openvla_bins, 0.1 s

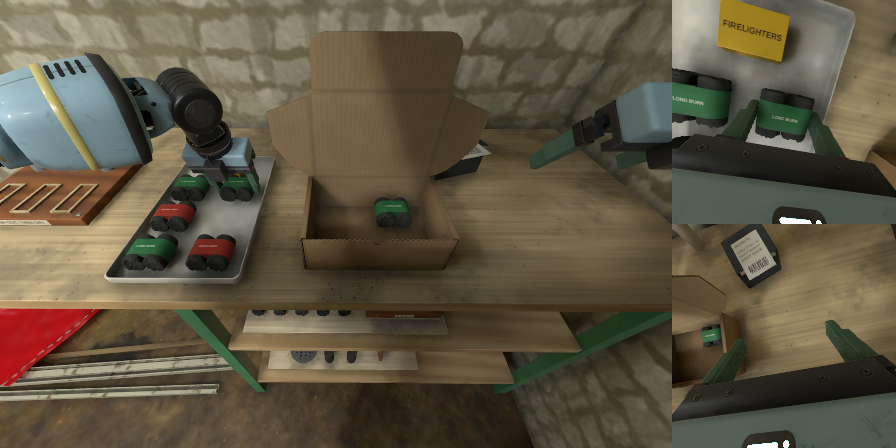R 334 -88 347, 0 15 99, 100 0 0, 110. L -212 -80 559, 1 47 88, 100 1 -1, 69. Base. Head 3 46. Camera 1195, 0 -69 -72

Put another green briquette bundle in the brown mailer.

128 128 128 128 128 128 255 128 128 128 128 128 128 152 128 128 128 128 128
